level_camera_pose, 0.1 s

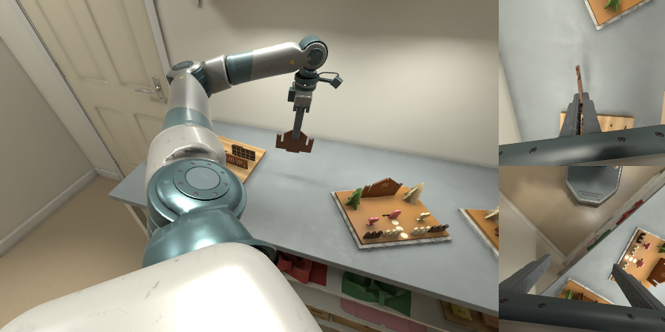R 519 306 87, 0 100 0, -36 0 93, 128. L 164 411 605, -1 100 0, -24 0 -97, 5. Base. Head 69 43. Camera 606, 0 68 73, 100 0 0
R630577272500600500464500593128 L541603401499600500476500403005 B500500500 E500500

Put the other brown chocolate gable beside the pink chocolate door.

L556601390500600500484500401000
